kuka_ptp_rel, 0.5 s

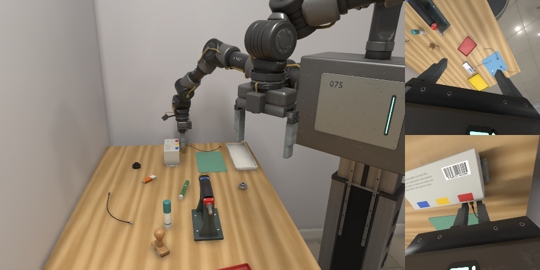R joints 52 109 -118 72 -25 36 -71, 47 -795 53, 9 11 -99, -65 -75 -15, 19. L joints 138 -12 -115 87 -55 49 -166, 451 -73 387, 0 0 -100, 0 100 0, 110. Torso joints 762. Base. Camera 964 262 635, -66 -66 -36, -71 71 0

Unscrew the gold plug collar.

R: PTP_REL {A1 -9.75, A2 1.66, A3 11.51, A4 10.52, A5 -4.77, A6 -17.05, A7 2.06}
R: GRIP(5.9)
L: PTP_REL {A1 0.01, A2 -0.14, A3 0.01, A4 -0.12, A5 -0.02, A6 0.05, A7 0.02}
